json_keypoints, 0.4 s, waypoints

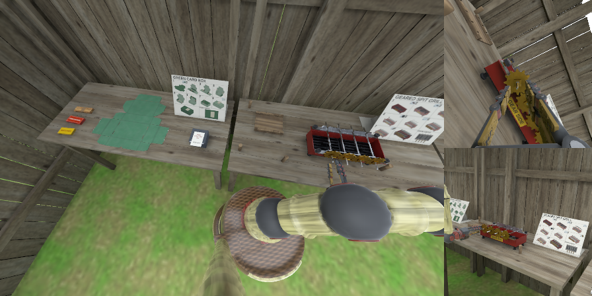R 219 -511 124, 93 -36 -3, -12 -38 92, 36. Base. Camera 34 172 919, 46 -8 -88, -18 -98 0
{"arm": {"points": [107.2, -467.5, 127.6, 222.4, -500.0, 98.2, 215.8, -521.5, 149.5]}, "base": [0.0, 0.0, 0.000]}

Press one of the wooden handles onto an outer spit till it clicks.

{"arm": {"points": [94.9, -459.1, 178.3, 198.3, -483.6, 112.0, 206.5, -515.9, 175.7]}, "base": [-0.1, 0.0, 0.000]}
